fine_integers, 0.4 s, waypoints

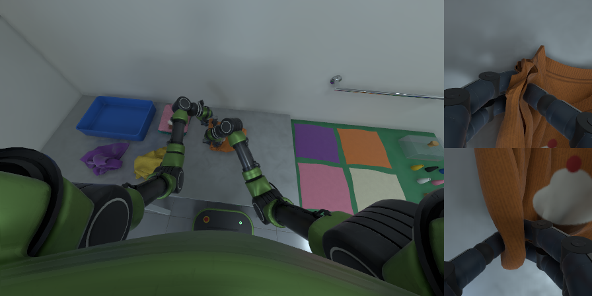R 513 94 42, 18 11 -98, 13 -99 -8, 4, tips 0 -16 145, 12 3 147, -12 6 147. L 653 123 43, 24 -23 -94, 14 -95 27, 3, tips 0 12 145, 12 -7 147, -12 -10 145. Base. Head 5 62. Camera 98 7 784, 46 4 -88, 9 -100 0
51266,9385,4218,-30275,-1920,-2811,393,0,-1637,14510,1151,348,14721,-1152,584,14711,65308,12340,4287,28610,2556,3190,286,0,1170,14468,1152,-690,14722,-1151,-961,14537,0,0,0,888,10828

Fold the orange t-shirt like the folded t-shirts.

51274,9445,4191,-30186,-1802,-2950,451,0,-1638,14361,1152,1301,14522,-1152,1393,14511,65304,12362,4247,28679,2436,3247,656,0,1623,14319,1151,-1390,14521,-1152,-1666,14540,-31,-17,-5,893,10829
